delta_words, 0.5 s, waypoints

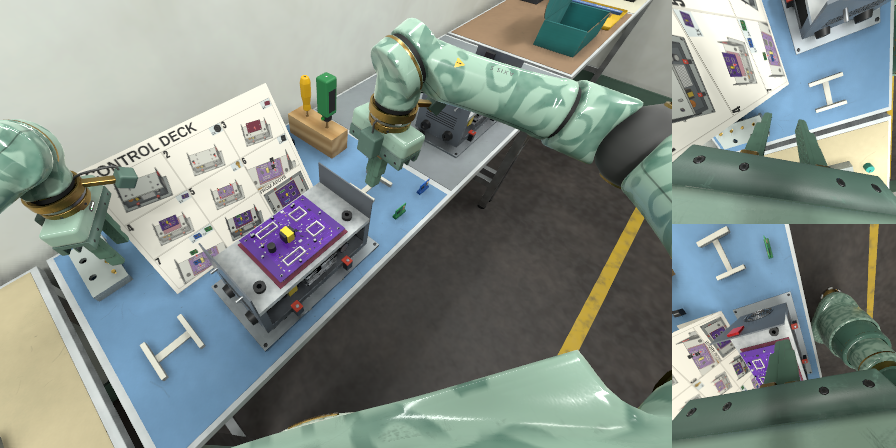R 67 401 399, -10 99 -1, 65 6 -75, 0. L -377 454 284, 1 100 0, 23 0 -97, 34. Base. Camera 646, 0 80 59, 100 0 0

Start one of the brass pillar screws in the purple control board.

R open 1 L left 81 down 69 near 4 ccw 22
